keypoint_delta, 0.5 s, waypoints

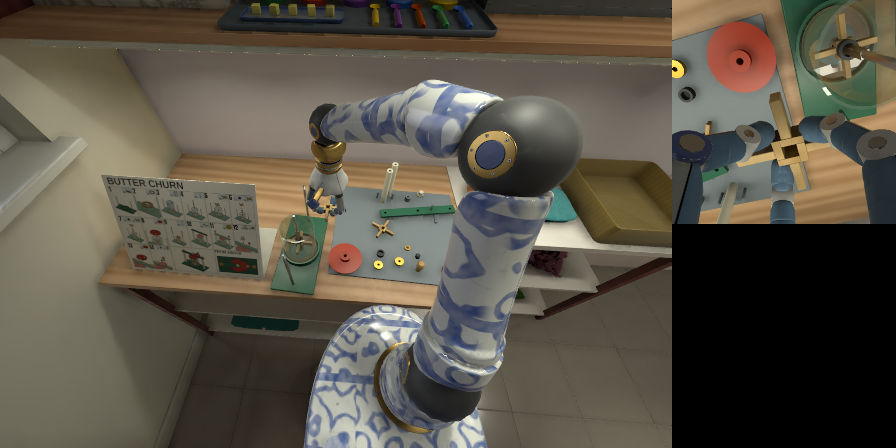R -19 534 435, -2 100 0, -63 -1 78, 24, tips 0 -16 145, 19 10 146, -20 10 146. Base. Camera 738, 0 81 58, 100 0 0

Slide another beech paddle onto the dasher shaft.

R416487483491501512506501487t500507496i485493493m515494493 B500500500
